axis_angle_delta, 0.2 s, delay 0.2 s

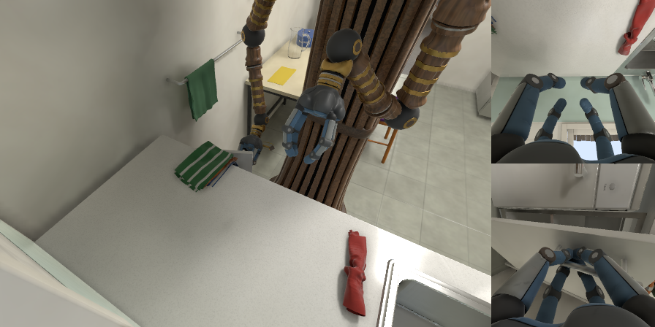R 281 -271 734, 88 23 -42, 47 -61 64, 2, tips 0 -11 179, 9 0 179, 0 11 179, -9 0 179. L 473 87 1219, 64 9 -77, -63 63 -45, 48, tips 0 34 179, 34 0 179, 0 -34 179, -33 0 179. Camera 936 250 1701, -53 -40 -75, -61 79 0

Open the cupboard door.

right position: -2.6 -2.5 -0.1; rotation: -0.07 -0.19 0.98 1.8; gripper: 0.0; thumb: 0.0 1.8 -1.1; index: -2.7 0.0 -1.8; middle: -0.1 -2.6 -1.7; ring: 2.7 0.0 -1.9
left position: 0.0 0.0 0.0; gripper: 4.8; thumb: 0.0 0.0 0.0; index: 0.0 0.0 0.0; middle: 0.0 -0.1 0.0; ring: -0.1 0.0 0.0
